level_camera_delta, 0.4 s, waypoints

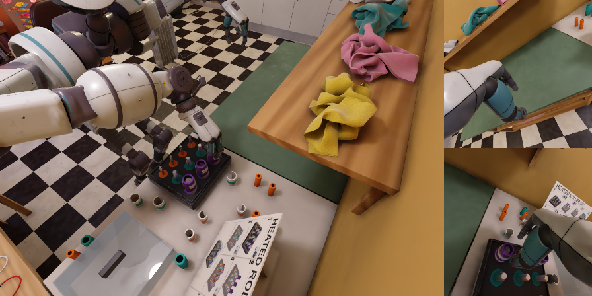R -63 590 467, 0 100 -1, 64 -1 -77, 32, tips 21 22 153, 21 95 155, 9 53 88. L 52 483 1038, 0 100 0, -87 0 50, 34, tips 21 -21 153, 21 -95 155, 9 -54 93. Base. Camera 722, -3 78 62, 100 3 0

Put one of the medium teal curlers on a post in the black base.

R464487344500531500500t500500500i500499500m499501505 L500500500500500500499t500500500i500499500m500500500 B500500500
